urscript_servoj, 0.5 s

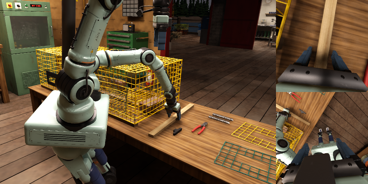R joints -42 17 5 84 -19 90 48, 297 17 1161, 0 0 -100, 0 -100 0, 94. L joints 13 70 -20 70 -55 13 -99, 505 411 623, 28 31 -91, 75 -66 0, 66. Torso joints 326. Camera 121 -916 1284, 9 94 -34, 100 -9 2
servoj([-0.7389, 0.2881, 0.0785, 1.4718, -0.3316, 1.5756, 0.8306]) # right
rq_move(0) # right
servoj([0.2281, 1.2195, -0.3419, 1.2131, -0.9526, 0.2314, -1.7213]) # left
rq_move(76) # left
set_torso([0.326])

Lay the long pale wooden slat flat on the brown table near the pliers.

servoj([0.2283, 1.2343, -0.3470, 1.2008, -0.9538, 0.2268, -1.7149]) # left
